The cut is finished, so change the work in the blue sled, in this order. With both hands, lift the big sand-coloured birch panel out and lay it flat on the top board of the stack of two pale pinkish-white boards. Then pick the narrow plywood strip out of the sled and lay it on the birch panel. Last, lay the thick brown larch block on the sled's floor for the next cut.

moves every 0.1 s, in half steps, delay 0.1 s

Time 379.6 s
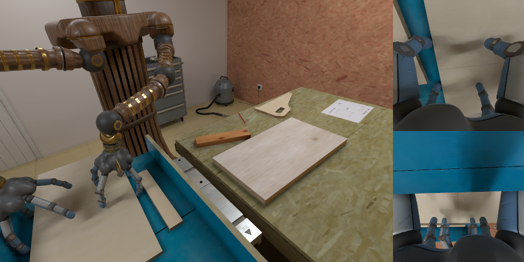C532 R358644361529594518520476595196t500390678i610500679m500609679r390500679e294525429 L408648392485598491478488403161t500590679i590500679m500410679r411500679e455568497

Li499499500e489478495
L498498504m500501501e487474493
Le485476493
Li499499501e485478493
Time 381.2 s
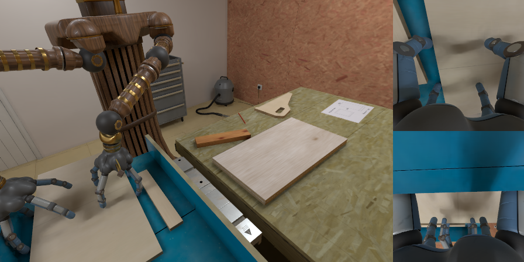C532 R358644361529594518520476595196t500390679i610500679m500609679r390500679e294525429 L408648392485598491478488403160t500590679i590501678m500410679r411500679e450547494

hold
hold
R502500502 L502502504
R504504500500498500500t500500499 L503506506
R506506501 L503508506
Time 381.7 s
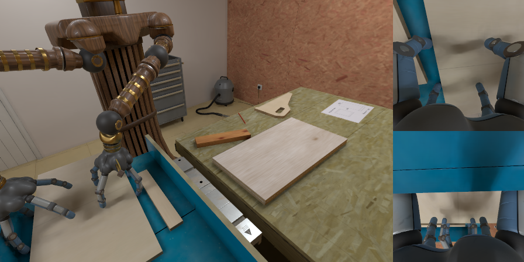C532 R359644361529594517520476595196t500390679i610500679m500609679r390500679e294525429 L408648392485598491478488403160t500590679i589500678m499410679r411500679e449546494

R509508505i499499500 L498510504m501499500e492530499
R520508514 L488510501i501499501e486536499
R531506523i497499501 L478510500498498502500m502499500e480534500
R533506525t500502501 L474510503
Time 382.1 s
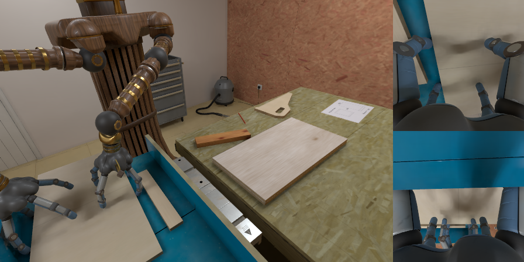C532 R360645362528595517520477595196t500388678i613500677m500609679r390500679e295525428 L408648391486599491478488403161t500590679i591499678m500410679r411500679e448548494

R531504523t500505502i493502503 L476510504i496502501
R526504519t500508504i491504504 L480508504
R522502518t500511505i488505505 L482508504i490505502m495505502
R520502516t500514506i487510506 L482508504i487506503m494506502
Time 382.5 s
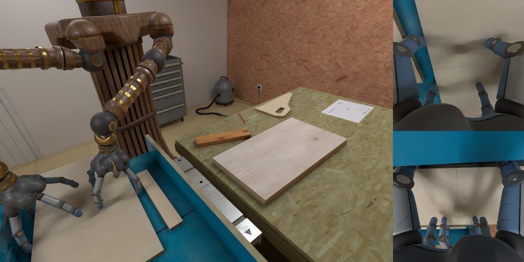C532 R363645364526595516521478595196t500382675i617492675m500609679r390500679e296523428 L405648391487599492479489403165t500590679i599496677m508405677r411500679e445550494

R520504516t500516506i485512506 Li485507503m492508503
Rt500518507i484513507 L482508504i482508503m491509503
R520504516505496491500t500519507i482514507 L480508504i481508503m490510503
Rt500521507i481515507 Li479509503m488512503
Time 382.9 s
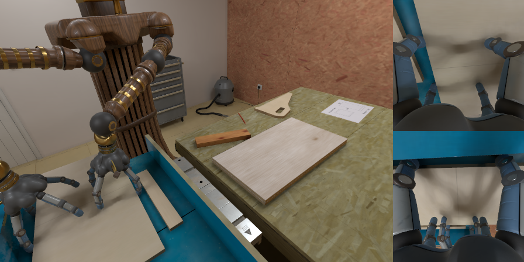C532 R363645364526595516521479595196t500383676i617493676m500609679r390500679e296522428 L405648392488599493479490403166t500590679i599495677m508405677r411500679e445550494

R522504518t500521507i480512507 L478508504i477510503m487513503
R522504520t500522507i479513507 L476508504i476511503m486514503
Rt500523507i478514507 Li474512503m485515503
R524504522t500524507i476515507 L474508503i473513503m484516503
R524504522t500525507i475516507 L472508501i471513503m483517503
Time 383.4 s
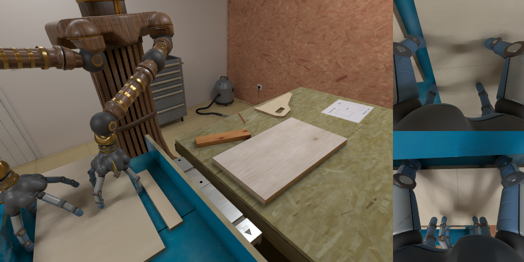C532 R363645364526595516520479596196t500385677i616495676m500609679r390500679e295522428 L406648392488599493479491403166t500590679i598495677m507405678r411500679e445550494

Rt500525507i474517507 L470508501i470514503m482518502
R526504521t500526507i473518507 Li469515503m482519502
R526502521t500526507 L470506501i468516502m481521502
R526500521t500527507i472518508 L470504501i467517502m480522502
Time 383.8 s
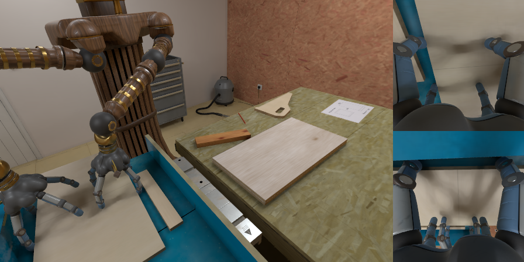C532 R363645364525596515520479596196t500387677i615497677m500609679r390500679e295522428 L406649392489599493479491403166t500590679i596495677m506405678r411500679e445550494

R524496522i471518508e503520492 L470498501i466517502m479522502
R524490520t500527507i470517508 L472492501i465518501m478523501
R526484519t500527507i469517507 L472486499i465519501m478525501
R528478519i468517507 L470478499i466520500m479526501
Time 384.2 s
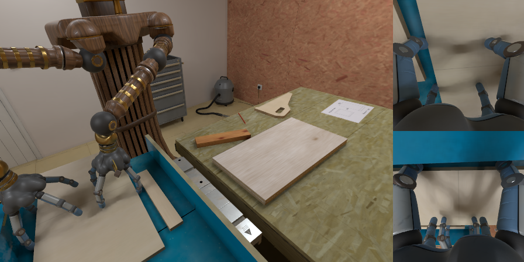C532 R362645364526595516520479596196t500389678i614500677m500609679r390500679e295522429 L406648393489599493479490403166t500590679i593495678m502405678r411500679e447548494

R528470519i467517507 L466466500m480527501
R528466521t500526506i466517507 L468456497i467521499m480528500
R530468521t500526506i465517508e507502493 L469454495i467522499
R532474521i464517508e509504491 L467460495i467523498m481529500
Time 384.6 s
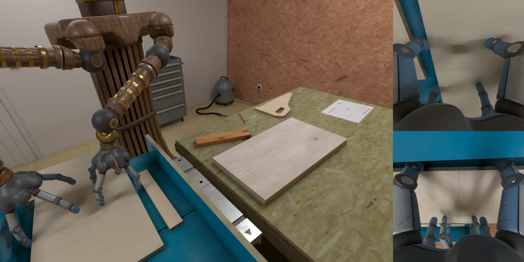C532 R361641364526595516520478596196t500390679i615500677m500609679r390500679e294520430 L406646393487599492479489403165t500590679i590495679m500405678r411500679e451544494

R532482521i463516507e509510489 L465468496i468524498m481530500
R532488519i462516507 L465474496m481531500
Rt500527506i461516507 Li467525497m481531499
Ri461516508 L465478494i467525497m481531499
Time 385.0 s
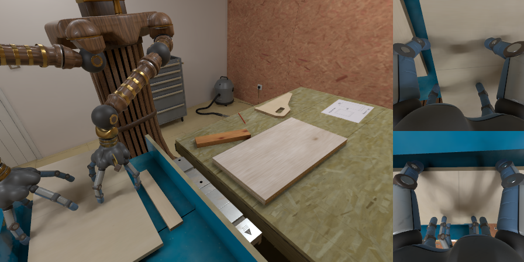C532 R361638364526595516520478595196t500390679i614500677m500609679r390500679e294517431 L407643393486599492479489403164t500590679i590497679m500407679r411500679e452543494

Ri460516508 Lm482531499
Ri459516508 Li467524496m482531498
Ri458516508 Lm481532498
R535490523 L465476496i468524496
R535484523i457516508 L463468494m482531498
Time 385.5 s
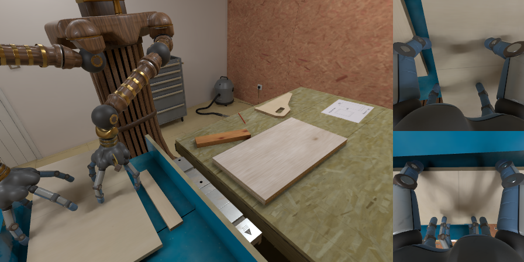C532 R361638364526595516520478595196t500389679i614500677m500609679r390500679e294517431 L407643393486599492480490403161t500590679i590500679m500409679r411500679e452543494

R535466523t500528506i456516508 L463452494
R534448521i455516508e506494497 L463434494
R537430522e508480501 L463414496i468522496
R537416524i454516508e507474505 L465402496m482531499
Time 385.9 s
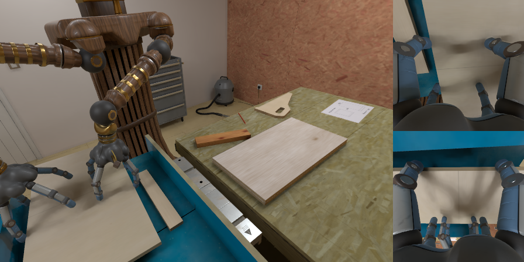C532 R361632364526595516520478595196t500389679i613500677m500609679r390500679e294514432 L407637393487599492479490403161t500590679i590501679m500410679r411500679e453539494

R543416528t500529506e495494507 L472400499
R551424531i453516507e492508503 L478408504i468521497
R566444539i452516507e504504496 L493428513
R582460550e515496488 L510448523i468520497m481531499
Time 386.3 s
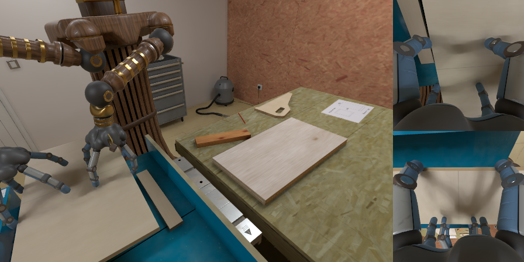C532 R363617365526595516520479596196t500389679i613500678m500609679r390500679e292507436 L409621394487599492480489403160t500590679i590501679m500410679r411500679e457528496

R601478562i451515507e512510483 L530466533
R614486571505500491500t500529506e510524479 L544474540494504505500
R619492580505504491500i450515507e514520478 L555478543496508504500
R622492586505508491500t500530506e513528474 L561478542496512504500i468519498
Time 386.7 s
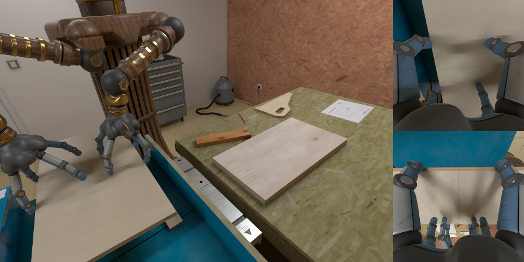C532 R376612373526595516520479596196t500390679i613500678m500609679r390500679e294505436 L422617402487599492479489403160t500590679i590501679m500410679r411500679e473518502

R622490590505512491500i449515507e515524474 L562478540496516504500
R620490592505516491500t500529506e513528474 L564482536496520504500
R618490594505520491500i449515507e519520474 L564482532496524504500
R617492596505524491500i448515507e521526470 L563482530497528506500
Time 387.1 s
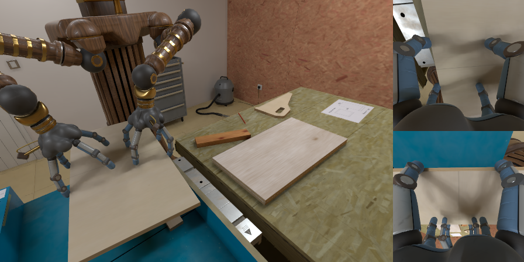C532 R396612388527595513529479593196t500390679i613500678m500609679r390500679e296505434 L444617413486599493470489405160t500590679i590501679m500410679r411500679e491513511

R616490594503526492500e520540464 L561482528497530506500i467519498
R616490594503526490500e528546459 L559484528496530504500i467518498
R616488590503526490500e542532455 L555484526496528504500m481530499
R616488588503526490500e557528450 L553484527496528504500i466518498
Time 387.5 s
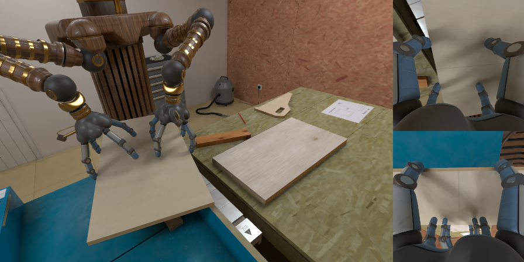C532 R415613404529595508546479586196t500391679i612500678m500609679r390500679e301508429 L467616420485599496453489413159t500590679i591501679m500411679r411500679e506514520

R618486588501526490500t500528506e569530445 L551484527498528504500
R618488588501526488500e579534444 L549486529498530504500
R617486584501526486500e585542443 L547488529499530506500
R617484582501526486500t500527506 L545488529499528506500i465518498
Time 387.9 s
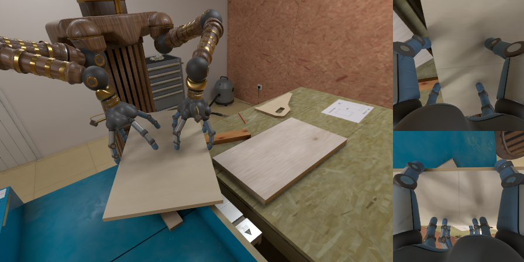C532 R433613421530595502562479576196t500391679i613500678m500609679r390500679e314511420 L487616427484599499437490423160t500590679i591500679m500410679r411500679e516516527

R615482581500526482500 L543488530499528506500
R615478581498526476500 L544488532498530504500
R615476581497526474500i448517507e607526461 L542490534498530504500
R615476577497526472500t500527506e619534465 L542490534501528506500i464519497
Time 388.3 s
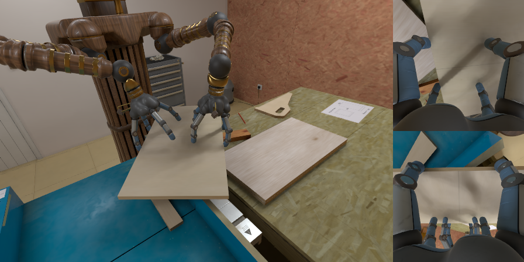C532 R452612437534594496574476563196t500391679i613499678m500609679r390500679e333514411 L507616433484599502424489436160t500590679i591500679m500410679r411500679e523519534

R614478575495526472500t500526506e629542468 L542490534501528506500
R614478573493526471500e647532481 L542492534501530506500m480530498
R614478573491526471500e656524490 L540492534500530504500i463519497
R614476571491526471500e665538503 L540492536500528504500
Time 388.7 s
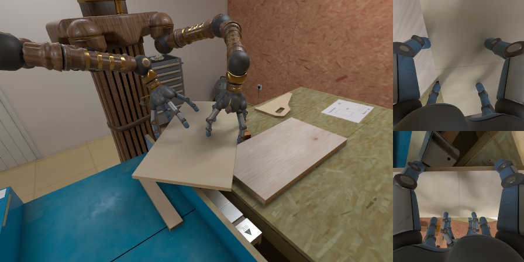C532 R471610454543589487581468549196t500391679i613499678m500609679r390500679e360517405 L524616440484599505413489452160t500590679i591499679m500410679r411500679e529522539

R612478569489526473500i448518507e668544513 L536492538503528506500i463520497m481530498
R611478565487526473500e670540529 L536492538503526506500i463520497
R611480563487526471500e665536543 L536496538500526504500i462520497
R611482561485526471500e663532559 L536498540502526504500
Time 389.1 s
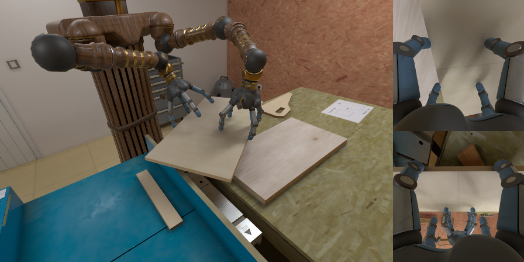C532 R489608470548584475585462536196t500390679i612499678m500609679r390500679e395522408 L540615446485599507406488468160t500590679i591500679m500410679r411500679e532525542

R611490559483526474500e658534572 L536502540502526504500
R610498557483526474500e647536581 L537510542502526504500i462520497
R610508553481526472500e638542592 L537520542502526504500
R608516551479526472500e627542599 L535530543504524504500
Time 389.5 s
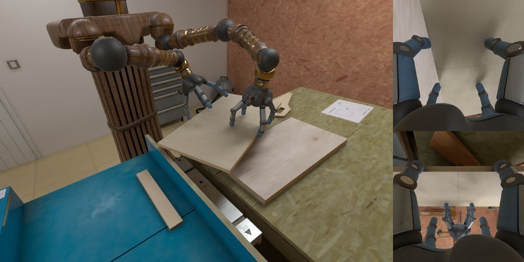C532 R507609486550578462587457524196t500390679i611500678m500609679r390500679e428528423 L555617452487599509402488485160t500590679i591500679m500410679r411500679e534528545

R608522549479524474500e616544611 L535538545504524504500
R607526547479524474500e602548612 L535540547504524502500i462520497
R603530544477524474500e593552621 L533542547504524502500i462520497
R596536538475524472500 L529544545504524502500
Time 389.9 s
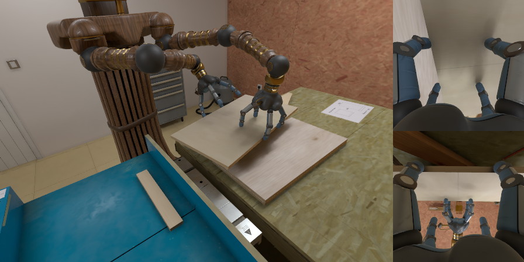C532 R526615502548571449586452513196t500390679i610501679m500609679r390500679e453538445 L568626458488599512401488502161t500590679i590500679m500410679r411500679e536535546

R583538524475522474500i451514506 L520548540504520502500m482531498
R565540507478518478500e541542586 L512548535504514502500
R547532491480512482500i452513506e527526562 L501542528504510502500
R532524477i452512506 L492532523504506502500
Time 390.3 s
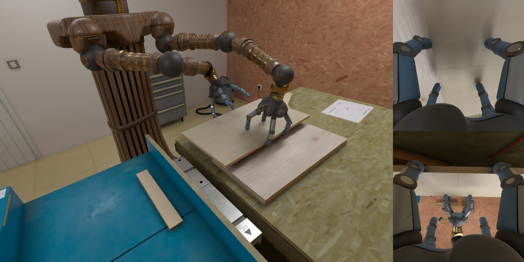C532 R541626514544564437585447505196t500391679i609503679m500609679r390500679e467549468 L576637463490599513402488515160t500590679i589501679m499410679r411500679e536542545

R523514467484504484500 L486522520
R518510464t500526506i453511506 L484516518m483531498
R517510466i454510507 L484516520
R517510466485504488500 L484516522
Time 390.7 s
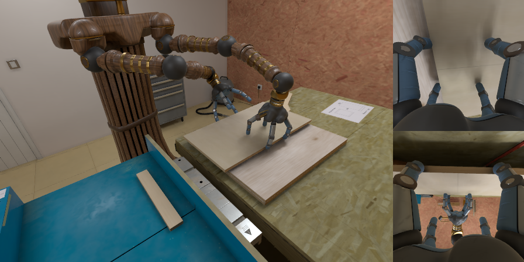C532 R543632515544563436584446504196t500390679i608503679m500609679r390500679e469554472 L577643463491599514402489518160t500590679i589501679m499410679r411500679e535547544

R516506464i455509507 L486510522i464519496
R516500464i455508507 L486504520i465518497m484531499
L484500520
Ri455508507
